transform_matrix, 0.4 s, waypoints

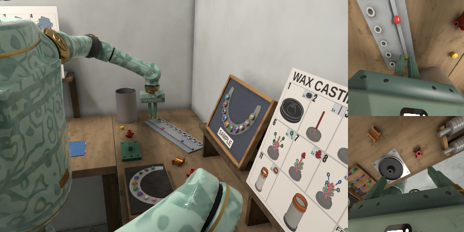R 456 -341 962, 0 0 -100, -8 -100 0, 110. L 335 639 871, -1 -1 -100, -99 -15 1, 11. Base. Camera 417 -593 1394, 2 92 -39, 100 -1 1
right matrix: 0.997 -0.075 0.000 0.456 -0.075 -0.997 -0.001 -0.341 0.000 0.001 -1.000 0.962; gripper: 0.110
left matrix: 0.146 -0.989 -0.006 0.335 -0.989 -0.146 -0.006 0.639 0.005 0.007 -1.000 0.871; gripper: 0.011
base: 0.000 0.000 0.000

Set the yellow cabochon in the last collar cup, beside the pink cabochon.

right matrix: 0.997 -0.075 0.000 0.456 -0.075 -0.997 -0.001 -0.342 0.000 0.001 -1.000 0.962
left matrix: 0.235 -0.972 -0.004 0.351 -0.972 -0.235 -0.004 0.580 0.003 0.005 -1.000 0.893; gripper: 0.010
